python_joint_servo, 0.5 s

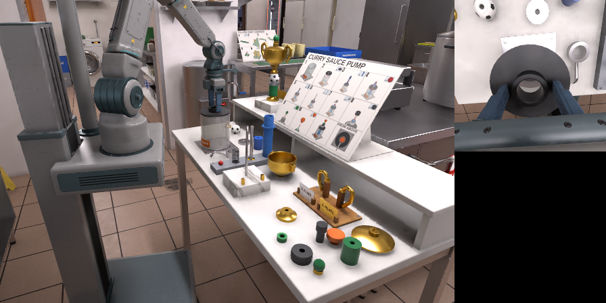R joints -63 24 -27 118 17 41 12, 386 282 175, 0 0 -100, 23 -97 0, 66. Torso joints 495. Base. Camera 212 -935 527, 17 90 -41, 98 -18 0
arm.servo_j([-1.104, 0.422, -0.468, 2.062, 0.289, 0.720, 0.218])
arm.gripper.move(0.066)
torso.move(0.495)
base.move(0.000, 0.000, 0.000)

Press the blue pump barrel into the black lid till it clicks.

arm.servo_j([-1.055, 0.322, -0.518, 1.992, 0.209, 0.878, 0.191])
arm.gripper.move(0.057)
base.move(0.000, 0.000, 0.001)
